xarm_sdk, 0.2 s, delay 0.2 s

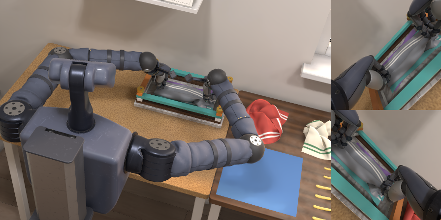R 633 -276 848, 4 0 -100, 98 22 4, 0, tips 15 33 122, 21 45 124, 5 44 124, -13 47 122, -28 49 110. L 631 -89 848, 4 0 -100, -97 24 -4, 0, tips 14 -41 121, 21 -46 124, 2 -46 125, -13 -47 122, -28 -49 110. Base. Camera -839 -427 2144, 71 15 -69, 28 -96 8
right.set_servo_cartesian([633.4, -276.1, 847.5, 177.9, 0.4, 102.5])
right.set_gripper_position(0)
right.move_thumb(14.6, 33.2, 122.4)
right.move_index(21.4, 44.8, 123.8)
right.move_middle(5.4, 43.7, 123.9)
right.move_ring(-12.6, 47.0, 121.9)
right.move_little(-27.6, 48.5, 109.5)
left.set_servo_cartesian([630.6, -88.9, 848.1, -177.8, 0.7, -104.1])
left.set_gripper_position(0)
left.move_thumb(13.9, -40.5, 121.5)
left.move_index(20.6, -46.0, 124.2)
left.move_middle(2.4, -46.2, 125.2)
left.move_ring(-12.9, -47.4, 121.6)
left.move_little(-28.0, -48.7, 109.5)
base.move(0.0, 0.0, 0.0)

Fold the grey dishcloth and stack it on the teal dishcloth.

right.set_servo_cartesian([650.5, -277.1, 864.7, 174.7, 1.1, 102.5])
right.move_thumb(18.5, 59.5, 110.8)
right.move_index(18.1, 29.1, 116.0)
right.move_middle(5.0, 37.6, 119.4)
right.move_ring(-12.6, 47.4, 121.6)
left.set_servo_cartesian([648.0, -88.6, 865.0, -174.7, 1.4, -104.0])
left.move_thumb(19.2, -64.0, 109.6)
left.move_index(18.9, -29.1, 115.7)
left.move_middle(5.4, -37.7, 120.1)
left.move_ring(-12.9, -47.3, 121.6)
left.move_little(-27.9, -48.7, 109.5)
base.move(-0.1, 0.0, 0.0)
